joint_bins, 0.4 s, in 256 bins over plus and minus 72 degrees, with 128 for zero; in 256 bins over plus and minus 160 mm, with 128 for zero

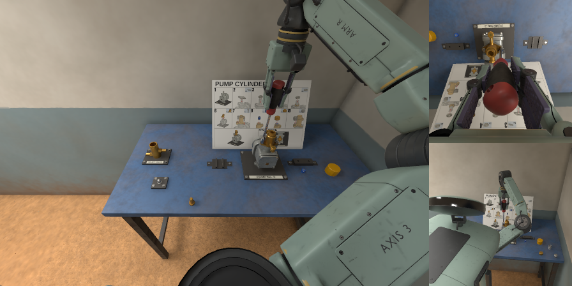R joints 51 114 -64 86 -65 115 -148, 695 -18 302, 0 0 -100, -26 97 0, 31. Torso joints 598. Base. Camera 235 24 533, 70 21 -69, 29 -96 0

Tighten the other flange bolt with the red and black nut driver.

130 133 123 128 133 123 167 47 128 128 128 128
